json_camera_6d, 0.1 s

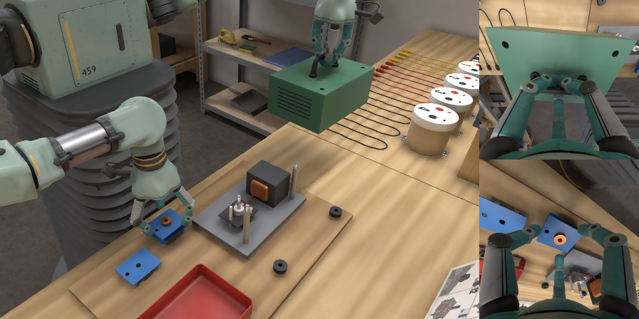R -154 118 788, 3 77 64, 63 -52 58, 66, tips 0 -41 147, 36 21 147, -36 21 147. L 198 -224 871, -2 80 60, -16 59 -79, 0, tips 0 4 146, 5 -5 146, -5 -4 147. Base. Camera 632, 2 -80 -60
{"right": {"position": [-0.154, 0.118, 0.788], "rotation": [-0.778, -0.384, 0.498, 0.628, -0.515, 0.583], "gripper": 0.066, "thumb": [0.000, -0.041, 0.147], "index": [0.036, 0.021, 0.147], "middle": [-0.036, 0.021, 0.147]}, "left": {"position": [0.198, -0.224, 0.871], "rotation": [0.987, 0.112, -0.114, -0.158, 0.588, -0.793], "gripper": 0.000, "thumb": [0.000, 0.004, 0.146], "index": [0.005, -0.005, 0.146], "middle": [-0.005, -0.004, 0.147]}, "base": [0.000, 0.000, 0.000]}

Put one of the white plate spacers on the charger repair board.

{"right": {"position": [-0.151, 0.091, 0.768], "rotation": [-0.719, -0.426, 0.549, 0.695, -0.446, 0.565], "gripper": 0.045, "thumb": [0.000, -0.028, 0.147], "index": [0.025, 0.015, 0.147], "middle": [-0.025, 0.014, 0.147]}, "left": {"position": [0.198, -0.225, 0.870], "rotation": [0.987, 0.113, -0.114, -0.159, 0.587, -0.794], "gripper": 0.048, "thumb": [0.000, -0.026, 0.123], "index": [-0.030, 0.017, 0.111], "middle": [0.031, 0.018, 0.110]}, "base": [0.000, 0.000, 0.000]}
